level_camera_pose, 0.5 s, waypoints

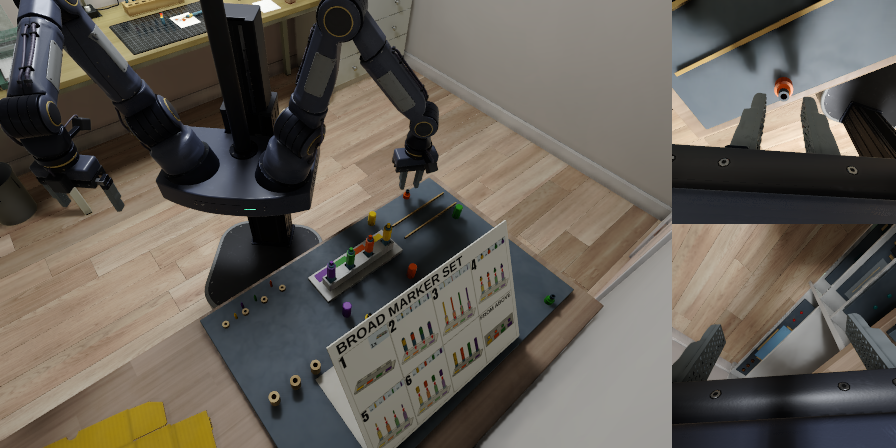R -517 649 564, 0 100 0, 100 0 -9, 110. L 222 816 794, 0 100 0, -99 0 -17, 31. Base. Camera 1726, 1 78 62, 100 -2 0
R371662391500600500600500491110 L556704448500600500401500483031 B500500500

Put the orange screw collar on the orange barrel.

L555714448500600500401500484032
